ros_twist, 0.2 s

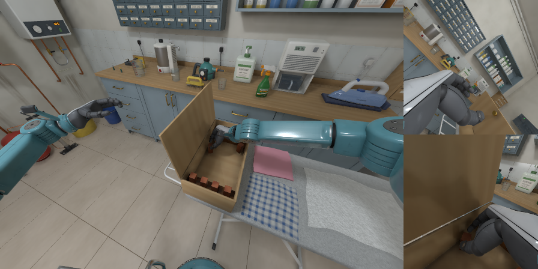R 566 6 946, -7 48 -87, 99 16 1, 14, tips 15 26 124, 15 67 125, 7 44 74. L 509 356 1147, -3 -99 13, -100 3 0, 47, tips 15 -16 124, 21 -78 126, 4 -78 125. Base. Head 6 43. Camera 141 8 1397, 73 7 -68, 10 -99 0

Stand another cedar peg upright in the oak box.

right_twist: {linear: {x: -0.001, y: 0.000, z: -0.026}, angular: {x: 0.00, y: 0.00, z: 0.00}}
right_gripper: {position: 0.014}
right_thumb: {thumb_x: 0.000, thumb_y: 0.000, thumb_z: 0.000}
right_index: {index_x: 0.000, index_y: 0.000, index_z: 0.000}
right_middle: {middle_x: 0.000, middle_y: 0.000, middle_z: 0.000}
left_twist: {linear: {x: 0.000, y: 0.000, z: 0.000}, angular: {x: 0.00, y: 0.00, z: 0.00}}
left_gripper: {position: 0.047}
left_thumb: {thumb_x: 0.000, thumb_y: 0.000, thumb_z: 0.000}
left_index: {index_x: 0.000, index_y: 0.000, index_z: 0.000}
left_middle: {middle_x: 0.000, middle_y: 0.000, middle_z: 0.000}
cmd_vel: {linear: {x: 0.000, y: 0.000}, angular: {z: 0.00}}
head: {pan: 0.00, tilt: 0.00}
